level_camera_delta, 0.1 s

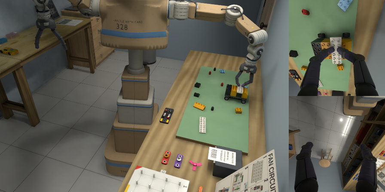R -469 488 1147, 0 100 0, 99 0 -11, 126, tips 0 -74 146, 0 74 147. L 591 778 1251, -9 100 3, 93 10 -35, 6, tips 0 8 145, 0 -14 148. Base. Camera 892, 0 57 82, 100 0 0

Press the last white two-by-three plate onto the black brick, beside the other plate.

R500500500500500500500 L500499500500500500494t500501499i500509495 B500500500
